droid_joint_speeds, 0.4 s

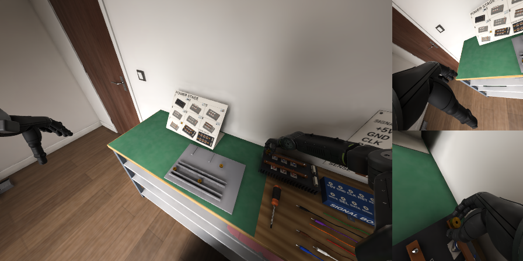R joints 82 64 -115 68 83 -24 24, 575 -492 82, -2 0 -100, 99 -15 -2, 25, tips 12 20 105, 20 58 105, 6 58 106, -8 34 54, -18 34 48. L joints 156 85 -130 127 86 -80 42, 425 331 404, 0 0 -100, -100 0 0, 81, tips 13 10 103, 18 -89 104, 3 -90 105, -11 -90 102, -24 -88 86. Torso joints 837. Base. Camera 137 -11 664, 75 -10 -65, -13 -99 0

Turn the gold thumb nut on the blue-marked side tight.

[-0.67, -0.31, 1.25, -1.02, 1.35, -1.09, -3.03, 0.69, 0.000, 0.000, 0.000, 0.000, 0.000, 0.000, 0.000, 0.000, 0.000, 0.000, -0.002, 0.003, -0.001, 0.000, 0.002, 0.00, 0.00, 0.00, 0.00, 0.00, 0.00, 0.00, 0.00, 0.000, 0.000, 0.000, 0.000, 0.000, 0.000, 0.000, 0.000, 0.000, 0.000, 0.000, 0.000, 0.000, 0.000, 0.000, 0.000, 0.000, 0.000, 0.000]
